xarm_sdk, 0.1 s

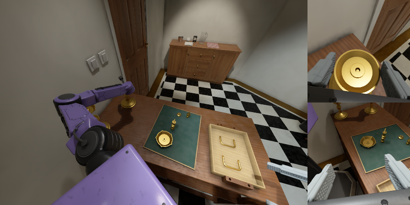R 373 -141 370, -13 83 -55, 97 21 9, 94. L 391 748 170, 20 76 -61, 97 -26 0, 84. Base. Head 48 46. Camera 104 60 737, 47 51 -72, 74 -67 0
right.set_servo_cartesian([373.1, -141.0, 370.1, 171.1, -56.4, 109.5])
right.set_gripper_position(850)
left.set_servo_cartesian([390.7, 748.5, 169.7, -179.9, -52.1, 75.1])
left.set_gripper_position(762)
base.move(0.0, 0.0, 0.0)
head.move(47.7, 46.2)

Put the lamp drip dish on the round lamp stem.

right.set_servo_cartesian([372.9, -141.3, 370.1, 171.1, -56.4, 109.5])
left.set_servo_cartesian([390.3, 747.9, 167.3, -179.9, -52.1, 75.1])
left.set_gripper_position(672)
